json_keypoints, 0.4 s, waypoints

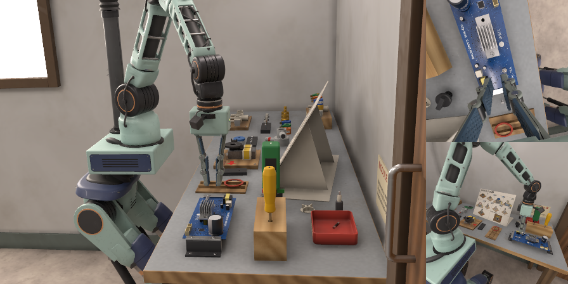R 317 -324 110, -1 1 -100, -100 0 1, 19. Base. Camera 523 -1532 556, -16 95 -28, 99 15 -5
{"arm": {"points": [318.9, -325.3, 229.6, 336.7, -324.2, 109.4, 298.0, -324.3, 109.8]}, "base": [0.0, 0.0, 0.000]}

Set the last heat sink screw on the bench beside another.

{"arm": {"points": [314.3, -368.8, 211.1, 332.3, -368.4, 90.9, 293.7, -368.5, 91.4]}, "base": [0.0, -0.1, 0.000]}
